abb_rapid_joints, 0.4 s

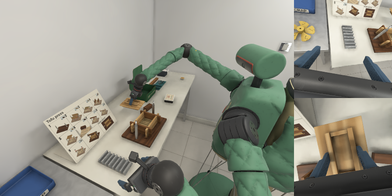R joints 112 18 -111 101 -93 66 73, 786 106 150, 35 7 -93, 20 -98 1, 66. L joints -41 47 81 139 -87 84 3, 376 612 232, 73 -16 -66, -15 -99 8, 110. Torso joints 547. Base. Camera 139 871 753, 48 -72 -50, -83 -55 0
T_ROB_R: MoveAbsJ [112.0,17.7,-110.8,101.2,-92.7,65.6,72.7], vmax, fine, tool0;
T_ROB_R: g_MoveTo 65.6;
T_ROB_L: MoveAbsJ [-40.8,47.1,81.1,139.4,-87.5,84.4,3.2], vmax, fine, tool0;
T_ROB_L: g_MoveTo 110.0;
Set_torso [546.9];
Set_base [0.0,0.0,0.0];

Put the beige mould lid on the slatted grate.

T_ROB_R: MoveAbsJ [111.8,19.6,-108.6,105.1,-91.6,62.2,57.9], vmax, fine, tool0;
T_ROB_R: g_MoveTo 55.6;
Set_base [0.1,0.0,0.0];
